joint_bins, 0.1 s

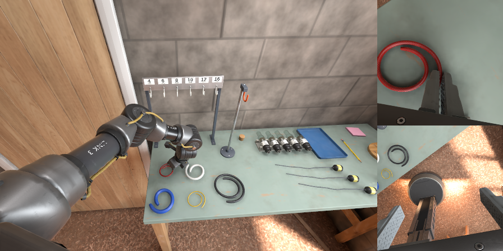R joints 157 -6 142 76 84 71 -131, 487 -313 1501, 0 0 -100, 0 -100 0, 110. L joints 76 8 -124 61 -65 -17 31, 603 249 865, 20 37 -91, 88 -48 0, 5. Torso joints 889. Base. Head 18 41. Camera 130 25 1593, 72 23 -66, 30 -95 0

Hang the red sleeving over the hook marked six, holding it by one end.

128 128 128 128 128 128 128 255 132 131 129 137 126 124 129 14 128 128 128 128 128 128
